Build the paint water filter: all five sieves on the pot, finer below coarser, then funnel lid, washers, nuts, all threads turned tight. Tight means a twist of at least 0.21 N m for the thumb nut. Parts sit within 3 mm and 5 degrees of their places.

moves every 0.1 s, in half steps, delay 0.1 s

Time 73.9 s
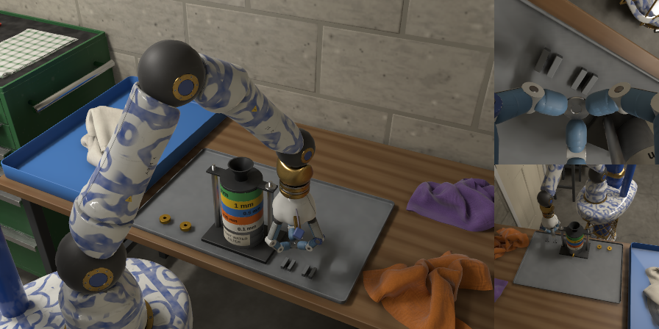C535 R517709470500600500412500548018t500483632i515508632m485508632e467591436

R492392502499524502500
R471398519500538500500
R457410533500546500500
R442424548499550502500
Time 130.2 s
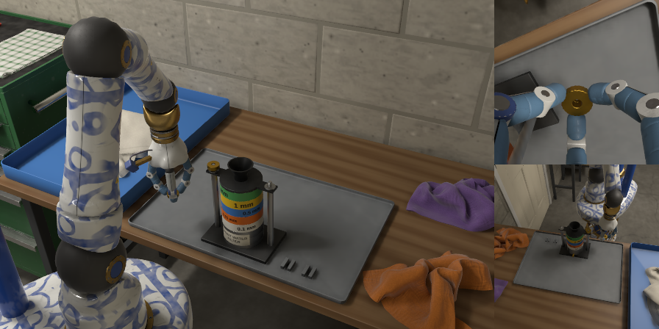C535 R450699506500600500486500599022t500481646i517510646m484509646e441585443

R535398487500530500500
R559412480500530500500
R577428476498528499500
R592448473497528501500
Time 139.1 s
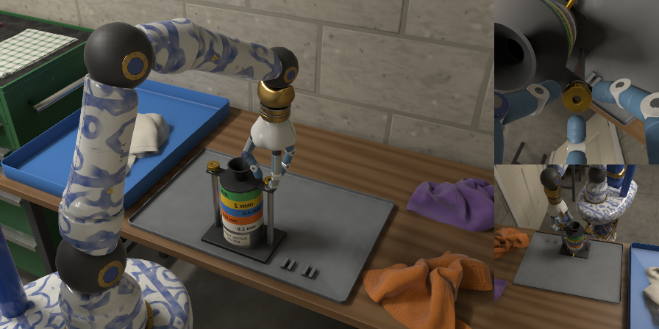C535 R505679488494600502596507475032t500476646i521513646m479512647e450586438

R500510500508380498500
R500510500506382497500t500503500i498499500m503498500
R500504500506380497500t500505500i497498500m505497500
R501500498506388497500
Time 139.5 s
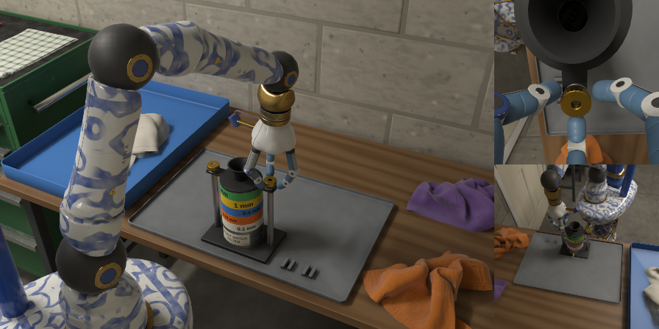C535 R505681488494600503581503559030t500477646i521512646m481511647e452586437

R500500500504430497500t500505500i497498500m505497499
R500500500501482498500t500500499i496498500m501500499
R500500500497546501500t500503499i497498499m505498498
R500500500495594504500t500506497i493496497m510496496
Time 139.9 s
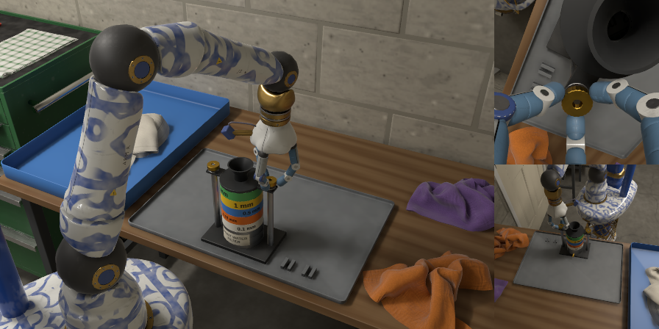C535 R505681488494600503554501584025t500479647i518511647m482509647e453586437

R500500500493616505500t500509497i491495495m512494495
R499500502494620503500t500509496i490495495m511492494
R499500502492620502500i490496495
R499498502494620503500m509492495
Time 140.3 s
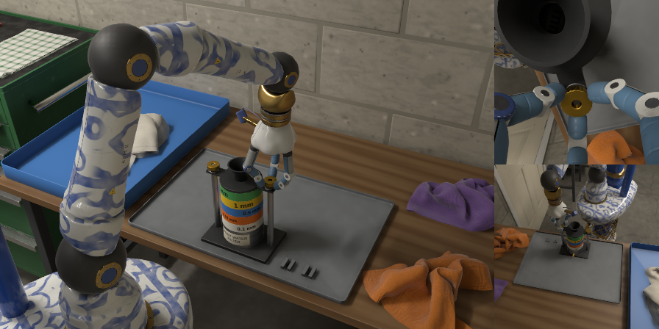C535 R505681488494600503599506515022t500480646i518509646m485510646e452586438

R499498502494620503500
R500498500494620503500
R500500500493618505500
R500500500493620505500
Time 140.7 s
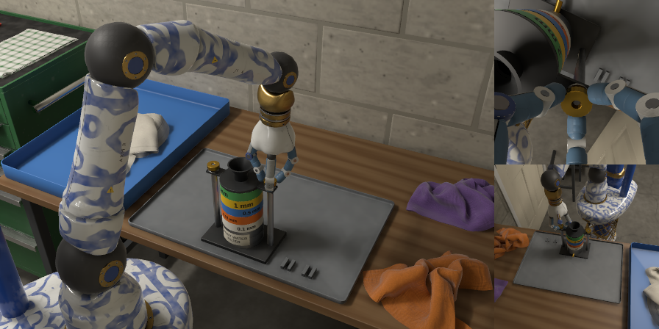C535 R505681488494600503574506433022t500481646i517510645m484509647e450586439

R500498500494620503500
R500498500492620502500m510491494
R500498500491622504500
R502500501494612503500
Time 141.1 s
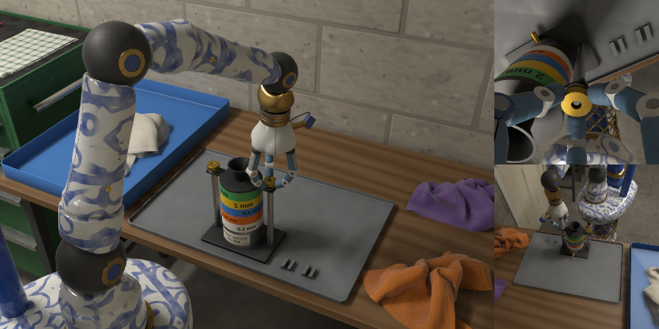C535 R505681488494600502494502400022t500481646i517510645m484509647e449586441

R500498500496570503500
R500498500
R500500500500504500500t500507498i494497498m509492495
R500498500t500505498i496498499m507493496
